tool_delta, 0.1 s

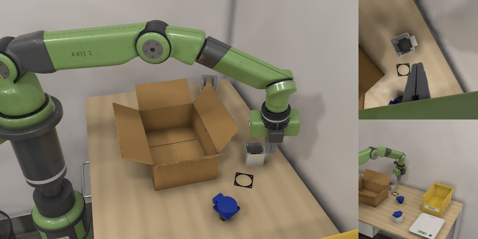R 233 600 650, 11 98 18, 99 -9 -7, 0. Camera 682, 0 61 80, 100 0 0

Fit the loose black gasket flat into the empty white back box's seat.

R500501500500500500501
